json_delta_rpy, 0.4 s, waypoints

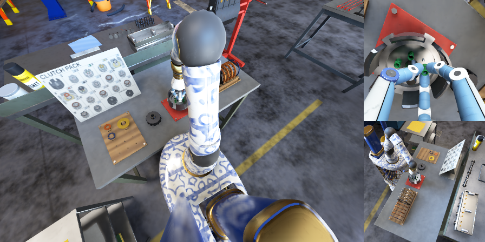R 417 -77 107, -13 7 -99, -13 99 8, 6, tips 0 -10 146, 10 6 146, -10 6 146. Base. Camera -3 122 689, 42 -21 -88, -45 -89 0

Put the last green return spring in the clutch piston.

{"arm": {"position": {"x": -0.6, "y": -0.4, "z": -25.0}, "rotation": {"roll": 0.0, "pitch": -0.1, "yaw": 0.0}, "grip": 0.00, "thumb": {"thumb_x": 0.0, "thumb_y": 7.8, "thumb_z": -3.9}, "index": {"index_x": -10.0, "index_y": -5.8, "index_z": -6.0}, "middle": {"middle_x": 9.5, "middle_y": -5.4, "middle_z": -5.7}}, "base": {"forward": -0.1, "left": 0.1, "turn_left": 0.0}}
